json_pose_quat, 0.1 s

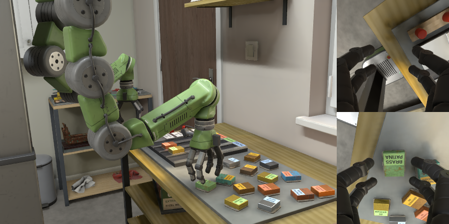R 414 -178 60, 0 0 -100, 92 38 0, 57, tips 19 -37 147, 18 37 147, -18 36 146, -18 -36 146. L 363 402 113, 0 0 -100, 84 -54 0, 58, tips 18 38 147, 18 -37 147, -18 -37 147, -18 36 147. Base. Camera -93 -1053 498, 40 89 -23, 91 -42 -4
{"right": {"position": [0.414, -0.178, 0.060], "rotation": [0.002, -0.555, -0.832, 0.000], "gripper": 0.057, "thumb": [0.019, -0.037, 0.147], "index": [0.018, 0.037, 0.147], "middle": [-0.018, 0.036, 0.146], "ring": [-0.018, -0.036, 0.146]}, "left": {"position": [0.363, 0.402, 0.113], "rotation": [0.001, -0.877, -0.480, 0.000], "gripper": 0.058, "thumb": [0.018, 0.038, 0.147], "index": [0.018, -0.037, 0.147], "middle": [-0.018, -0.037, 0.147], "ring": [-0.018, 0.036, 0.147]}, "base": [0.000, 0.000, 0.000]}

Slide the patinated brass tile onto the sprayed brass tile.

{"right": {"position": [0.415, -0.176, 0.051], "gripper": 0.048, "thumb": [0.019, -0.032, 0.147], "index": [0.018, 0.032, 0.147], "middle": [-0.018, 0.031, 0.146], "ring": [-0.018, -0.031, 0.146]}, "left": {"thumb": [0.018, 0.037, 0.147], "ring": [-0.018, 0.037, 0.147]}}
